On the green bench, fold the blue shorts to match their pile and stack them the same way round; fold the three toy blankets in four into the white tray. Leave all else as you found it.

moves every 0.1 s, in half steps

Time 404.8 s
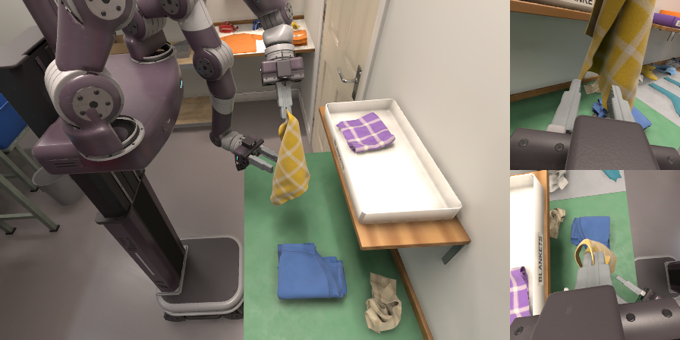C548 R513607386506578437400499490002e469515393 L507659398577504437437500422036e468588432

hold
hold
hold
hold
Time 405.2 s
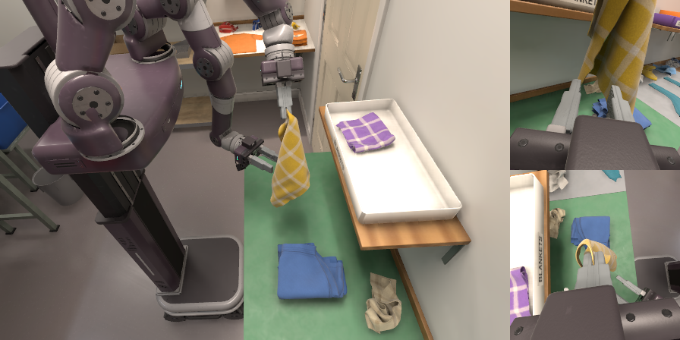C548 R513607386506578437400499490002e469515393 L507659398577504437437500422036e468588432

hold
hold
hold
hold
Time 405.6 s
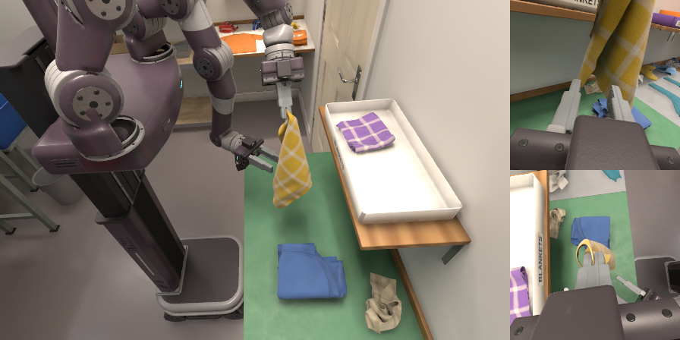C548 R513607386506578437400499490002e469515393 L507659398577504437437500422036e468588432

hold
hold
hold
hold
